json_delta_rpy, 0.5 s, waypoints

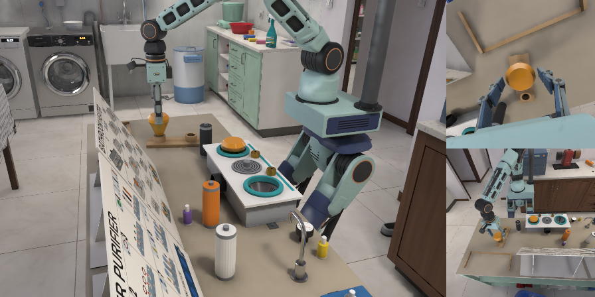R 570 -121 930, 0 0 -100, -13 -99 0, 87. Base. Camera 753 1117 1361, -29 -86 -41, -95 31 2

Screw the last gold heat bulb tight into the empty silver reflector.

{"arm": {"position": {"x": -0.2, "y": -0.1, "z": -3.8}, "rotation": {"roll": 0.0, "pitch": -0.1, "yaw": 0.5}, "grip": 0.48}, "base": {"forward": 0.0, "left": -0.1, "turn_left": 0.0}}
